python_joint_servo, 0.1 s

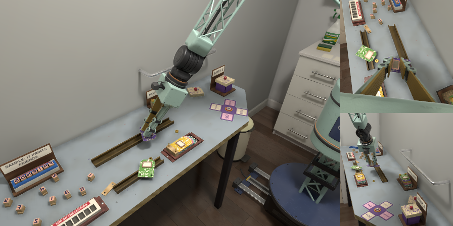R joints 40 52 99 84 6 -96, 798 -598 92, 44 -23 -87, -45 -89 1, 27. Torso joints 158. Camera 1249 4 726, -56 -58 -59, -72 69 1
arm.servo_j([0.700, 0.904, 1.721, 1.468, 0.111, -1.677])
arm.gripper.move(0.027)
torso.move(0.158)

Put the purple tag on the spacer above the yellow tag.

arm.servo_j([0.738, 0.903, 1.718, 1.320, 0.233, -1.685])
arm.gripper.move(0.026)
